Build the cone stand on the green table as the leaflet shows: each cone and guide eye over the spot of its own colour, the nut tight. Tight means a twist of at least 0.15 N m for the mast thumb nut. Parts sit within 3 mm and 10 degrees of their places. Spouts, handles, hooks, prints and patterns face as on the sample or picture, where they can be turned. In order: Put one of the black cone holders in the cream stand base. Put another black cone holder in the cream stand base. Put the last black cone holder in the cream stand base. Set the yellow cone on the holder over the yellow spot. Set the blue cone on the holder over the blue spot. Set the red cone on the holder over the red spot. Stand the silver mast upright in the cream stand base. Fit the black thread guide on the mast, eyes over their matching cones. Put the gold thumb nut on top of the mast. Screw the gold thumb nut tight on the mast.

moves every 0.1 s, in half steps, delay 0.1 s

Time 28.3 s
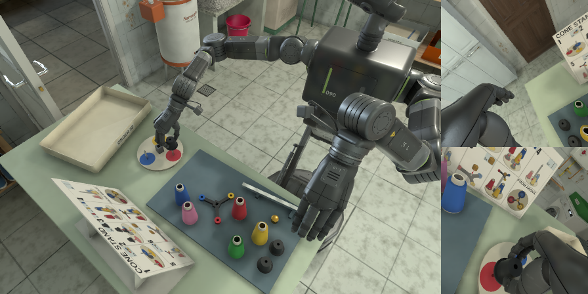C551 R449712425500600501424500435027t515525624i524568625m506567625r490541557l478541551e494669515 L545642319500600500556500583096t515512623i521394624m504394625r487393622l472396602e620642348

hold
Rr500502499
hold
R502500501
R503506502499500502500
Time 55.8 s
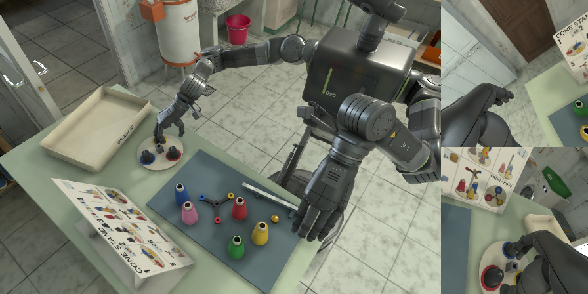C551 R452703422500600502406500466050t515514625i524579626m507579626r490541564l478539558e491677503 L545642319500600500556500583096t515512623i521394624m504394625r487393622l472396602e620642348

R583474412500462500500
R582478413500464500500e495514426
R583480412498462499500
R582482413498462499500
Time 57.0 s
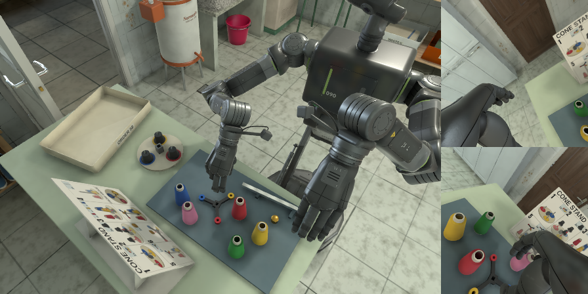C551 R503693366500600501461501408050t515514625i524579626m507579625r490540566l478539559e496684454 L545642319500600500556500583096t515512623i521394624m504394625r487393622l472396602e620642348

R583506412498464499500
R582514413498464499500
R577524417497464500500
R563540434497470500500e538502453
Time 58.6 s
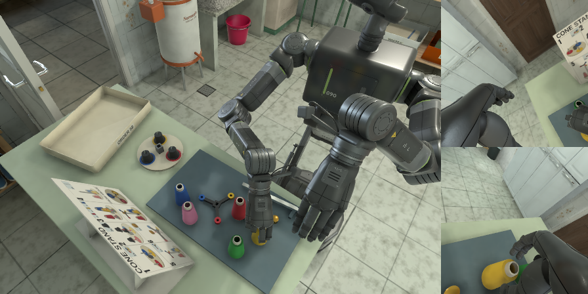C551 R529712338500600500501500400050t515514625i524579626m507579625r490540566l478539559e511688434 L546642319500600500556500583096t515512623i521394624m504394625r487393622l472396602e620642348

hold
hold
hold
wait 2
R500498503
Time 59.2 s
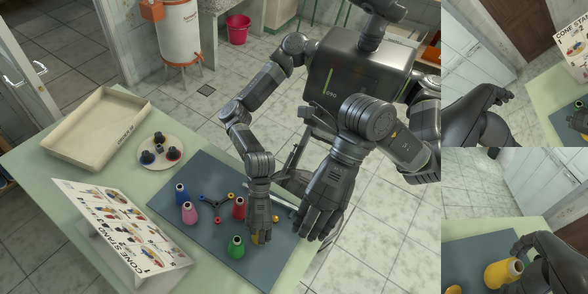C551 R529714338500600500501500400050t515514625i524579626m507579625r490540566l478539559e511689435 L546642319500600500556500583096t515512623i521394624m504394625r487393622l472396602e620642348

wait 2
Rt500505500i500495500m500495500
hold
Rt500505500i500494500m500495500
Rt500505500i500494500m500495501
Rt500504500i500494500
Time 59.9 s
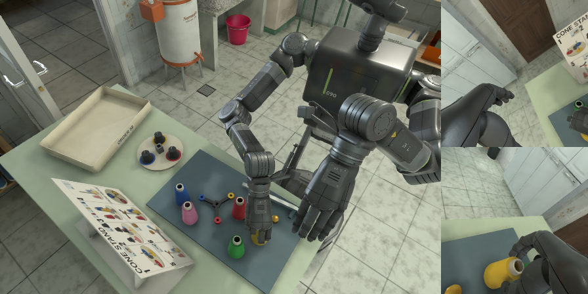C551 R529714338500600500501500400041t515519625i524574626m507574625r490540566l478539559e511690435 L546642319500600500556500583096t515512623i521394624m504394625r487393622l472396602e620642348

Rt500505500i500494500m500495500
Rt500500499i500499499m500494499
R500496503t500505499i500496499m500497499
R500482503t501514497i499493498m499495498r500500498l501500499
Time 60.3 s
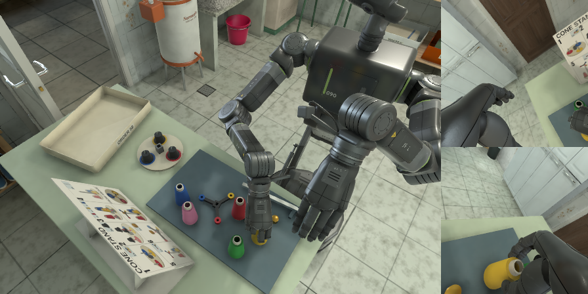C551 R529714338500600500501500400035t515520625i524570626m507570626r490540566l478539559e511689435 L546642319500600500556500583096t515512623i521394624m504394625r487393622l472396602e620642348

R500462503t502522495i499490498m499493497r500500497l501500497
R499432504m499492497r500500497
R496410509i499490498m500491497r500500497l501500497
R480400525t502520495i498489497r500500497
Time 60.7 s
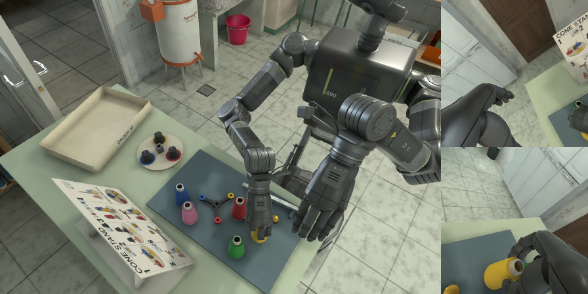C551 R528708338500600500501500400033t515522624i524569625m506569625r490540563l479539557e510687434 L545642319500600500556500583096t515512623i521394624m504394625r487393622l472396602e620642348

R464404545r500500497l500500498
R445418564
R436432575t502523494i499488497m500490496r500501497l500500498
R428446582l500501498
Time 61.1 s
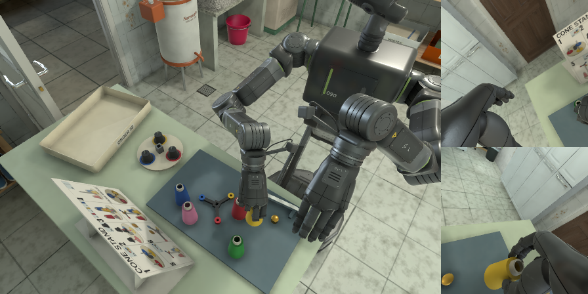C551 R523691344499600500501500400032t515522624i524569625m506569625r491540560l479540555e504679436 L546642319500600500556500583096t515512623i521394624m504394625r487393622l472396602e620642348

R427458583l500501498
R427468583m499490497r499501498
R426472585e462486576
R425476587r499501499l500501499
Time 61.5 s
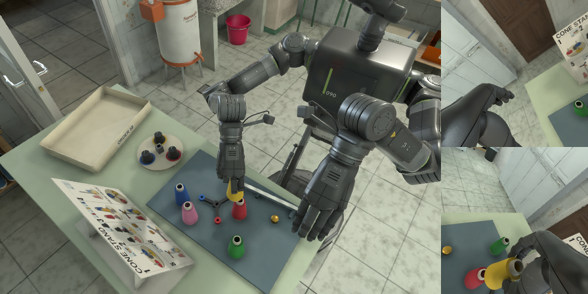C551 R507681362499600500501500400032t515522624i524568625m507569625r490541557l479541552e496677449 L545642319500600500556500583096t515512623i521394624m504394625r487393622l472396602e620642348

R424480588
R424486588
R424488588r500502499
R425492587
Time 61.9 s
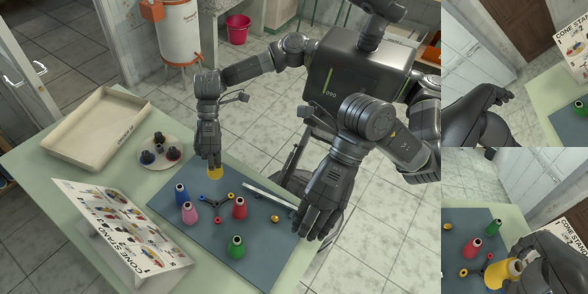C551 R491677380500600500501500400032t515522624i524568625m506569625r490542556l478541551e490675466 L545642319500600500556500583096t515512623i521394624m504394625r487393622l472396602e620642348

R425494587
R425498587
R425500587
R424504588
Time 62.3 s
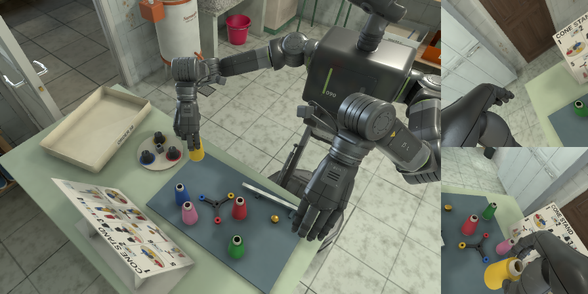C551 R477676395500600500501500400032t515522624i524568625m506569625r490543556l478542551e488673482 L545642319500600500556500583096t515512623i521394624m504394625r487393622l472396602e620642348

R424506588
R425510587
R426512585
R426518585
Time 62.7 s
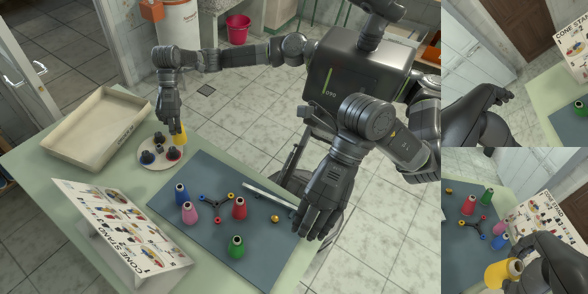C551 R459678415500600500501500400032t515522624i524568625m506569625r490543556l478542551e488671496 L545642319500600500556500583096t515512623i521394624m504394625r487393622l472396602e620642348

R426522585
R427530583
R430536583
R437550576
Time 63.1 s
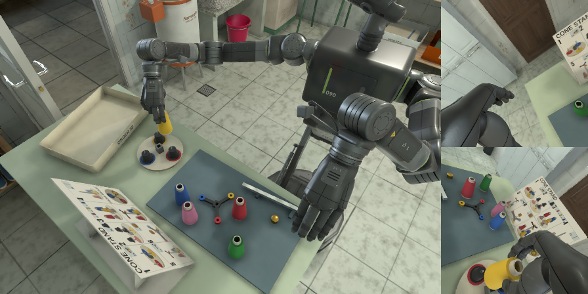C551 R444683432500600500501500400032t515522624i524568625m506569625r490543556l478542551e490669504 L545642319500600500556500583096t515512623i521394624m504394625r487393622l472396602e621642348

R445562564
R466564542
R486554520
R499532504
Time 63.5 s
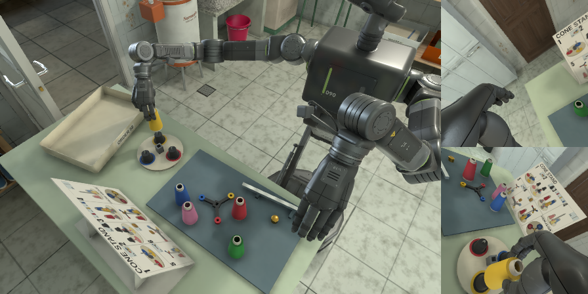C551 R432695445500600500501500400032t515522624i524568625m506569625r490543556l478542551e491669508 L545642319500600500556500583096t515512623i521394624m504394625r487393622l472396602e621642348

hold
hold
R504496501
hold
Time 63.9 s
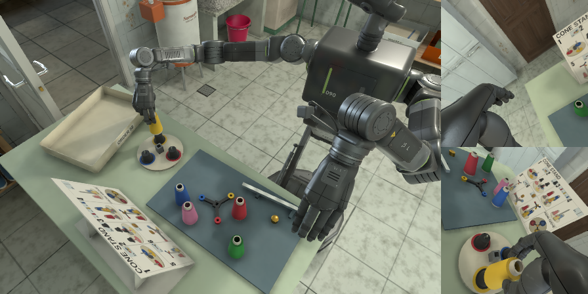C551 R432700445500600500501500400032t515522624i524568625m506569625r490543556l478542551e491671508 L545642319500600500556500583096t515512623i521394624m504394625r487393622l472396602e621642348

R504500501
R506506499498500499500
R506512499
R504520501
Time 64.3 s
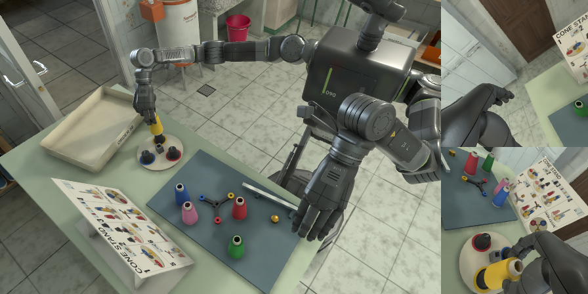C551 R432701445500600499501499400032t515522624i524568625m506569625r490543556l478542551e492671509 L545642319500600500556500583096t515512623i521394624m504394625r487393622l472396602e621642348

R503528502
R504540501e504508505
R503544500
R502542501
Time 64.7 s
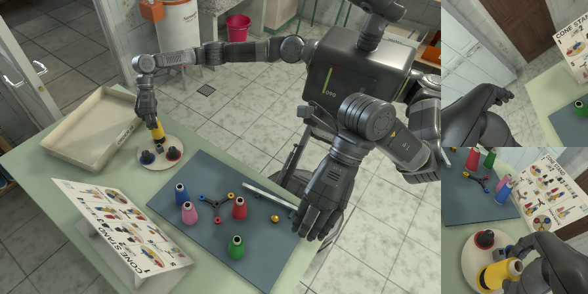C551 R432708445500600499501499400032t515522624i524568625m506569625r490543556l478542551e492673510 L545642319500600500556500583096t515512623i521394624m504394625r487393622l472396602e621642348

R503530502
R504512501
hold
hold
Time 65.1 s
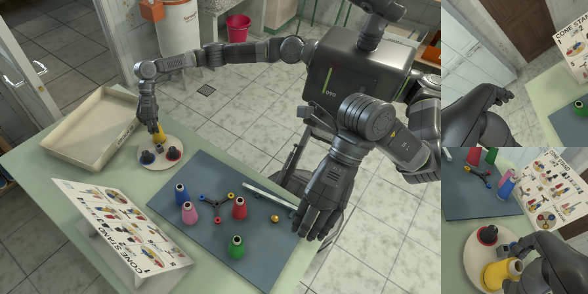C551 R432713445500600499501499400032t515522624i524568625m506569625r490543556l478542551e493674510 L545642319500600500556500583096t515512623i521394624m504394625r487393622l472396602e621642348

hold
Rt504523495i497488497m500490497
hold
R503498500
hold
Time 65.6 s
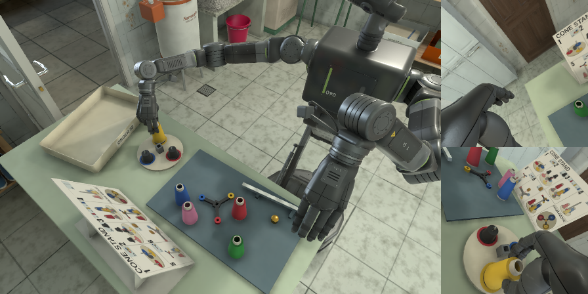C551 R432713445500600499501499400032t515522624i524569626m506569625r490543556l478542551e493674510 L545642319500600500556500583096t515512623i521394624m504394625r487393622l472396602e621642348

hold
Rt501522494
R504498501
hold
Rt501511498i499493499m500495499
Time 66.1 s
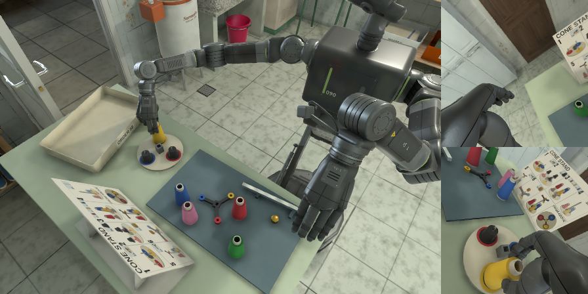C551 R432713445500600499501499400032t516522625i523569626m506569626r490543556l478542551e493674510 L545642319500600500556500583096t515512623i521394624m504394625r487393622l472396602e621642348

Rt501500500i500500501m500499500
Rt501499500i500501500m500501500
Rt500499500i500502500m500502500
R503484500t500499500m500502500
R503456500t500498500i500503500m500503500
R509432487500504500500t500493499i500508499m500508499r500498504l500499501
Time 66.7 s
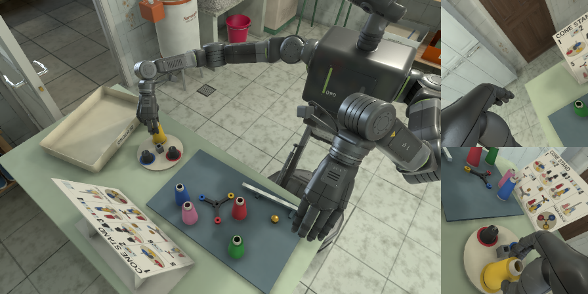C551 R432713445500600499501499400037t516519625i523572626m506572626r490543556l478542551e493674510 L545642319500600500556500583096t515512623i521394624m504394625r487393622l472396602e621642348

R520420465500512500500t500494499l501498505
R531432438500522500500t500497500r500498507l500499504
R538450417500530500500l500499503
R546468403500534500500t499501500r500500504l500500502
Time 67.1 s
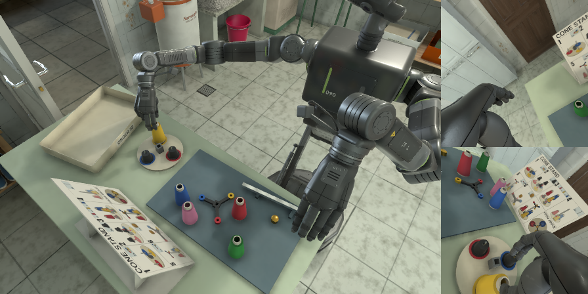C551 R435699439500600500494500400051t516514624i523579625m506579625r490541560l478540555e492671509 L545642319500600500556500583096t515512623i521394624m504394625r487393622l472396602e621642348

R548478397500536500500r500500502
R548484397500536500500i501500500r500500502l501500502
R547490398500536500500r500500502
R546494398499536502500l500500502
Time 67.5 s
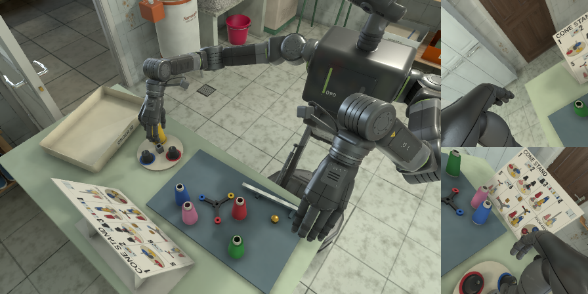C551 R443695418500600500470500405050t515515624i523579625m506580625r490541564l478540557e490674501 L545642319500600500556500583096t515512623i521394624m504394625r487393622l472396602e621642348

R548496397499536502500l500500502
R548500399500536500500
R548504397498536499500
R546512398500536500500
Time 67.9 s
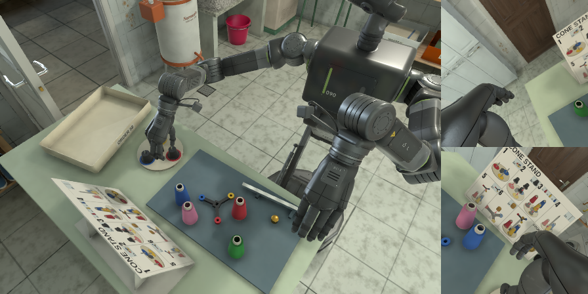C551 R451694400500600500450500413050t515515624i524579625m506580625r490541566l478539559e489678485 L545642319500600500556500583096t515512623i521394624m504394625r487393622l472396602e621642348

R545518400500536500500
R541528414499530502500
R532536437499522502500
R521532463500514500500
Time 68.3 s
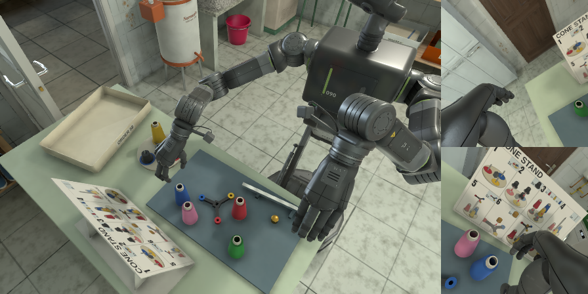C551 R461699378501600500429500430050t515515624i524579625m506580625r490541566l478539560e492682466 L545642319500600500556500583096t515512623i521394624m504394625r487393622l472396602e620642348

R510516485
hold
R502498501499500502500
hold
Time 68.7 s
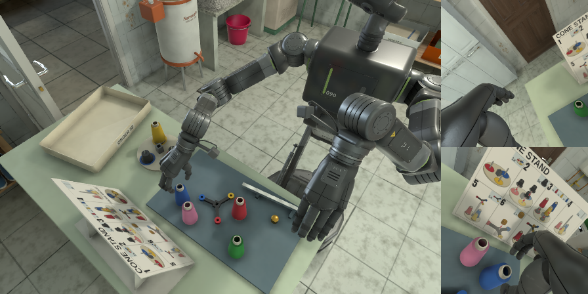C551 R463703373501600500424501434050t515515624i524579625m506580625r490541566l478539560e494684461 L545642319500600500556500583096t515512623i521394624m504394625r487393622l472396602e620642348

hold
R502516501
R502536501
R502548504
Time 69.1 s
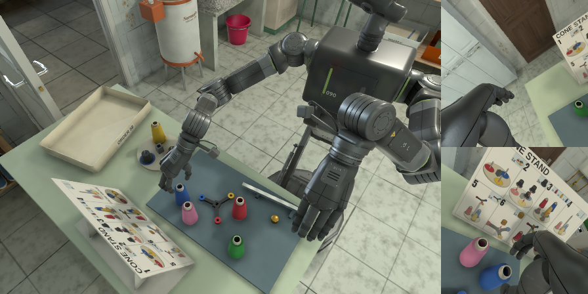C551 R463704372500600500425500434050t515515624i524579625m506580625r490541566l478539560e494685462 L545642319500600500556500583096t515512623i521394624m504394625r487393622l472396602e620642348

R503542502
R503530502
R503516500
R503506500
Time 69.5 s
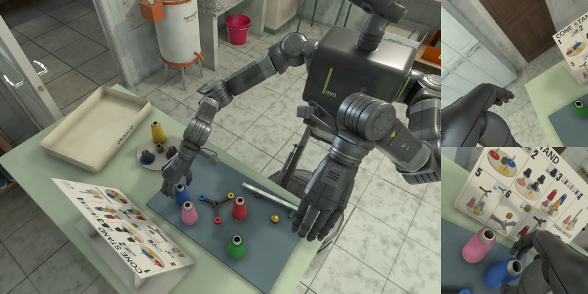C551 R463713373500600500424500434050t515515624i524579625m506580625r490541566l478539560e496688464 L545642319500600500556500583096t515512623i521394624m504394625r487393622l472396602e620642348

hold
hold
hold
Rt500505500i500495500m500495500
R502496501500502500500
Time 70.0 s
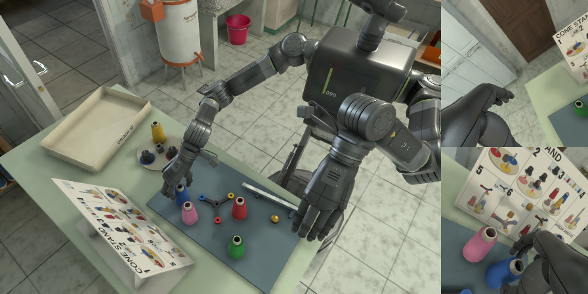C551 R463714373500600500424500434050t515515624i524579625m506579625r490541566l478539560e496689464 L545642319500600500556500583096t515512623i521394624m504394625r487393622l472396602e620642348

Ri500495500m500495500
R503496500500500500500t500504500i500495500m500496500
Ri500495500m500496500
Rt500503500i500495500m500496500
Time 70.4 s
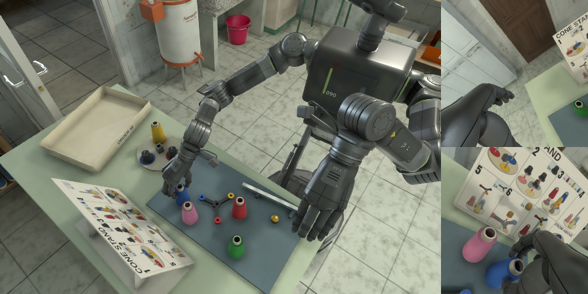C551 R463714373500600500424500435037t515520624i524572625m506573625r490541566l478539560e496689463 L545642319500600500556500583096t515512623i521394624m504394625r487393622l472396602e620642348

Rt500499500i500495500m500496500
R503494502i499501500m500498500
R503482502t501508499i499497499m500498499r500500499l501500499e494488498
R499466504t502518496i499494498m500495498r500500497l501500497
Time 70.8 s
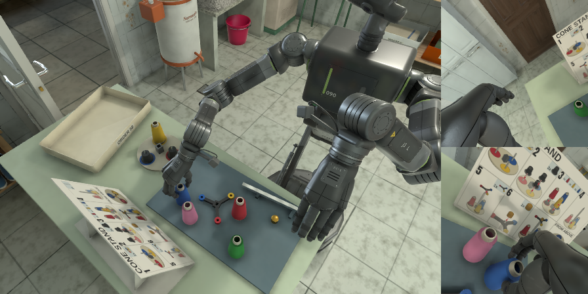C551 R463714373500600500424500435036t515519624i524570625m506570625r490541566l478539560e496689463 L545642319500600500556500583096t515512623i521394624m504394625r487393622l472396602e620642348

R486448520t502520496i499491498m500493498
R473438539t501517496m500493498r500500497l501500497
R453440560t501518496i499490498m500491497r500500497l500500498
R441448574t501519495i499489497l500500498
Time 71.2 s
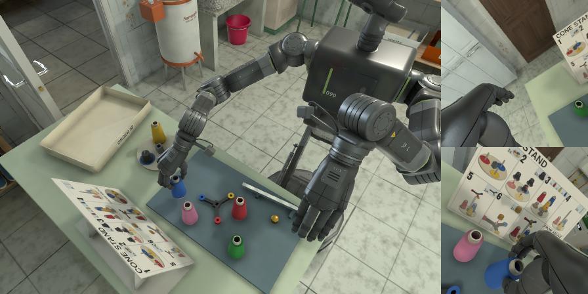C551 R459704378500600500424500435032t515523624i524570625m506570625r490541562l479540556e493685466 L545642319500600500556500583096t515512623i521394624m504394625r487393622l472396602e620642348

R436458582t501521495i498488497m500489497r500500497l500500498
R434462584t502521495l500501498
R432468584r500501497l500501498
R432474584
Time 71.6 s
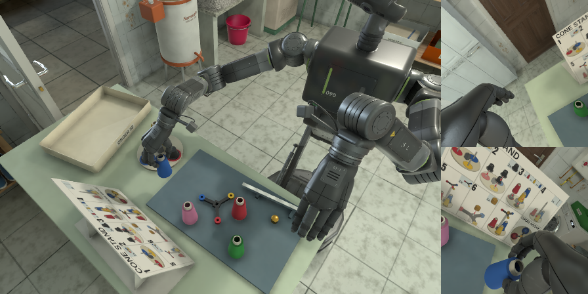C551 R445696394500600500424500435032t515523624i524569625m506569625r490540559l479540553e490680476 L545642319500600500556500583096t515512623i521394624m504394625r487393622l472396602e620642348

R431480586r500501498l500501498
R433484585502500501500
R433494585
R438506579r499501499
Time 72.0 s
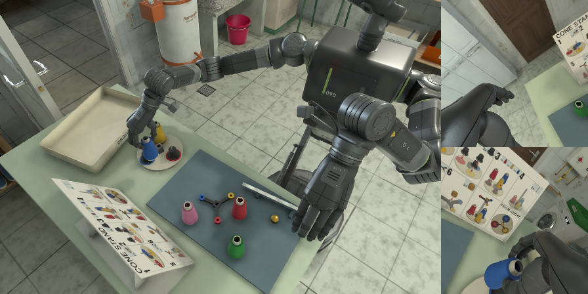C551 R433694409500600500424500435032t515523624i524569625m506569625r490542557l478541552e488675487 L545642319500600500556500583096t515512623i521394624m504394625r487393622l472396602e621642348

R458524556e502494533
R482534526e504502522
R497526508
hold
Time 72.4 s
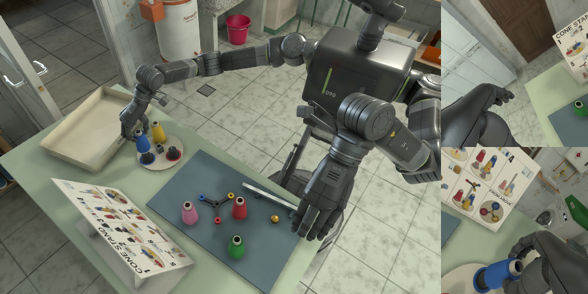C551 R423699420500600500424500435032t515523624i524569625m506569625r489542556l478541551e489674493 L545642319500600500556500583096t515512623i521394624m504394625r487393622l472396602e621642348

hold
hold
hold
R503502500
R501510498
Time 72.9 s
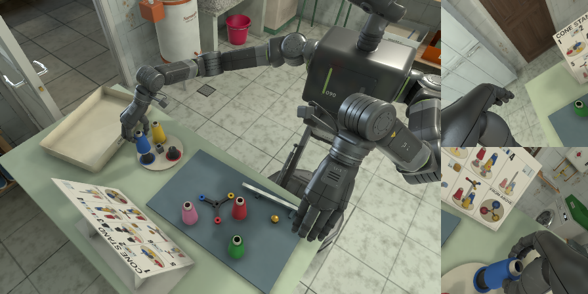C551 R423699420500600500424500435032t515523624i524569625m506569625r489542556l478541551e489674494 L545642319500600500556500583096t515512623i521394624m504394625r487393622l472396602e621642348

R503518500
R503524500
R504534501
R504544501
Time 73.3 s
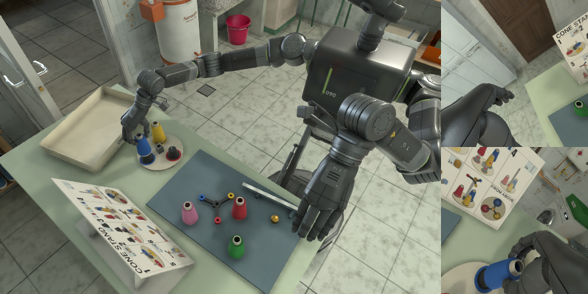C551 R423703420500600500424500435032t515523624i524569625m506569625r489542556l478541551e489676494 L545642319500600500556500583096t515512623i521394624m504394625r487393622l472396602e621642348

R504544501
R503536500
R503520500
hold
